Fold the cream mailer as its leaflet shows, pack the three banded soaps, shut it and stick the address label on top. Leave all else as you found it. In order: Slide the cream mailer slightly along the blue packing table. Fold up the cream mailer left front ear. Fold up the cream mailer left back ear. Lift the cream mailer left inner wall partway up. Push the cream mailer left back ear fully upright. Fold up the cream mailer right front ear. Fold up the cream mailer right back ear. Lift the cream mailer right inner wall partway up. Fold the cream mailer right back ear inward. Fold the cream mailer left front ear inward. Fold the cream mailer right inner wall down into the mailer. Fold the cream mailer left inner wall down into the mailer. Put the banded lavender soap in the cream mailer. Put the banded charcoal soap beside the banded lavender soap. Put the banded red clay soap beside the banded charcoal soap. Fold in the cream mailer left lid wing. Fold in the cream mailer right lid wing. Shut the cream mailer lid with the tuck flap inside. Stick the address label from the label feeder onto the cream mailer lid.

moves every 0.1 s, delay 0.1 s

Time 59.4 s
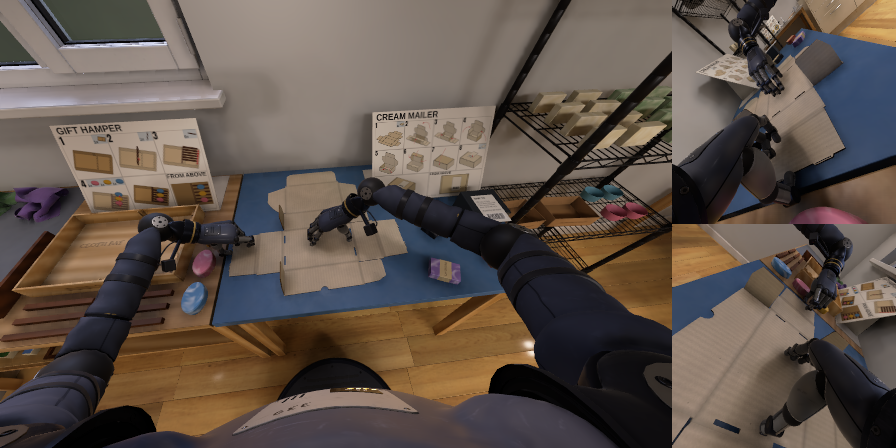C552 R496651350497600503401497488096t515487622i521606624m504606625r487607622l472604602e584594309 L427652342524596516407528475031t517486608i516422608m506456574r490460566l478461560e395615255 E495552

L510490504504500482500t498494497
L512489505504500483500t498493496
Rm499506501 L514489505503500484500t498492496
L515490505503501487500t499492497
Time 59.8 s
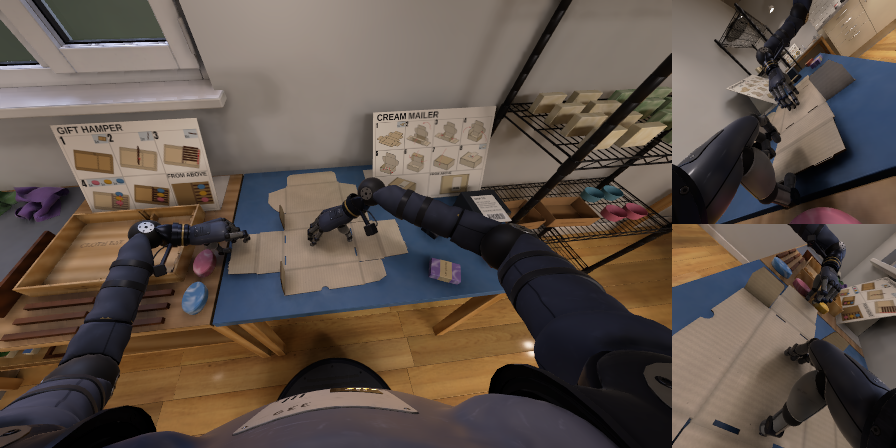C551 R497651350497600503401497488096t516487622i521606624m504605625r487607622l472604602e585594309 L428646343545586522416550477029t516483607i516422608m506456574r490460566l478461560e398617255 E495552

L508491505502500490500t500501500
Rm500506500 L503491503501500493500t501504502
L502492502t501505502
L497496502498500504500
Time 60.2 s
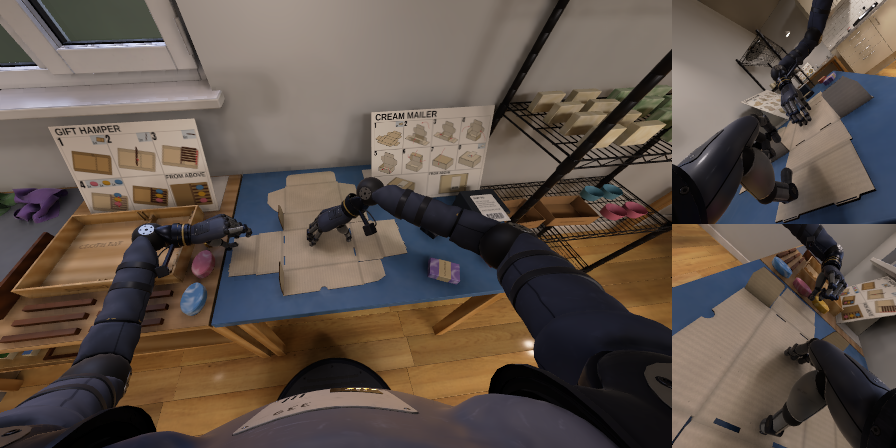C552 R496651350497600503401497488096t516488622i521606624m504607625r487607622l472604602e584594309 L432641343556579524423561480027t516482606i516422608m506456574r490460566l478461560e399618254 E495552

Rm499505500 L490502502496499512500
L484510501496500516500
Rm499505501 L483518500495500518500
L488525501495500518500
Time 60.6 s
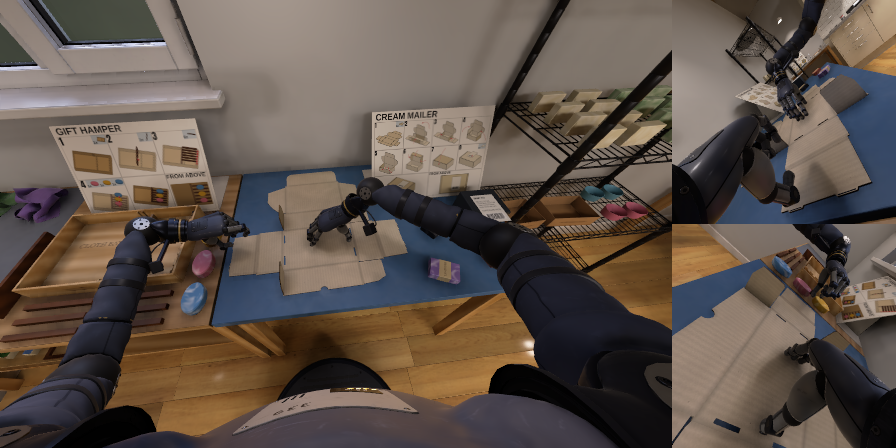C552 R496651350497600503401498488096t516488622i521606624m504607625r487607622l472604602e583594309 L427643342541589520414545477029t516484607i516422608m506456574r490460566l478461560e394615254 E495552

L496529503495500518500
L501527503496500515500
Rm500505501 L503520503497500512500
L506511503498500507500
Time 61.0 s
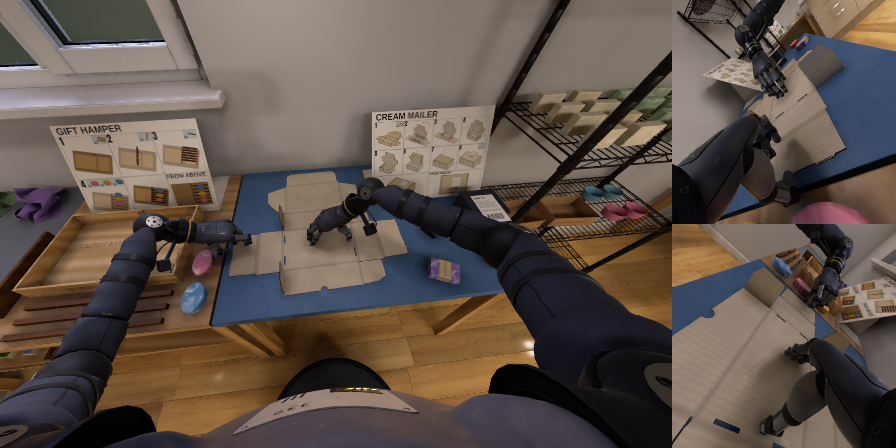C552 R496651350497600503401497488096t516488622i521606624m504607625r487607622l472604602e583594309 L425653342519597514406522475029t516484607i516422608m506456574r490460566l478461560e393614255 E495552

L508506504
hold
L506506503
R501523496 L505506503
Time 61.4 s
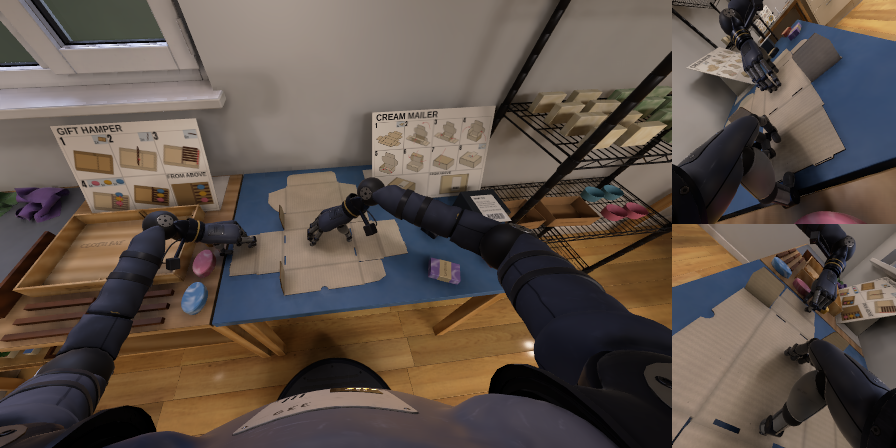C551 R496651350497600503401497488096t516488622i521606624m504606625r487607622l472604602e584594309 L426654343513598513405516474031t516485607i516422608m506456574r490460566l478461560e394614256 E495552

Lt500498499
Rm500505500 Lt500497499
hold
Lt500496499
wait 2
Lt499496499
hold
Lt499495499
hold
Lt499495498
